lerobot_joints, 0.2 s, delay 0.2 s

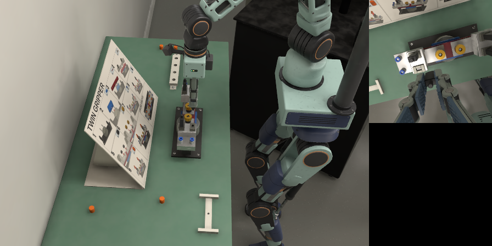R joints -39 11 -14 116 3 54 23, 388 175 219, 0 -1 -100, 1 -100 1, 17. Torso joints 418. Base. Camera 360 1154 1144, 4 -69 -73, -100 -7 1
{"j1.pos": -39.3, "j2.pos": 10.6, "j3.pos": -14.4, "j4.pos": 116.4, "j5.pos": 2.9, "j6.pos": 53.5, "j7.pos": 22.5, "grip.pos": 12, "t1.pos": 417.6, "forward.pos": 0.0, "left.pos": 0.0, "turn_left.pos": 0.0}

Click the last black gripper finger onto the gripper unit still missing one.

{"j1.pos": -43.5, "j2.pos": 15.4, "j3.pos": -15.3, "j4.pos": 116.7, "j5.pos": 5.0, "j6.pos": 48.1, "j7.pos": 24.7, "grip.pos": 6, "t1.pos": 418.2, "forward.pos": 0.1, "left.pos": 0.1, "turn_left.pos": 0.0}
